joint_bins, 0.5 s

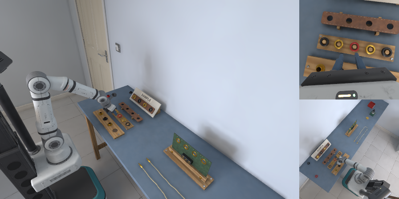R joints 3 1 128 16 29 150, 505 9 60, 40 12 -91, 26 -97 -1, 36. Torso joints 318. Base. Camera 80 -942 883, 53 64 -56, 78 -63 2

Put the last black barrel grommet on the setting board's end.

98 170 74 119 138 141 83 128 128 128 128
